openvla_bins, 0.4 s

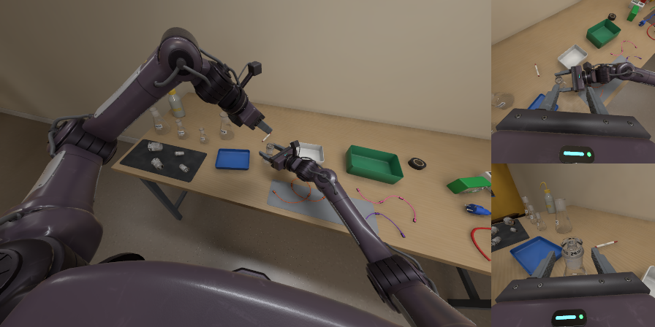R 103 -63 745, -59 -43 68, 79 -48 38, 70. L 53 -123 511, 59 23 77, 46 69 -56, 53. Camera 622, 0 -63 -78

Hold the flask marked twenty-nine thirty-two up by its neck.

129 128 128 128 128 128 64 128 128 128 128 128 128 122
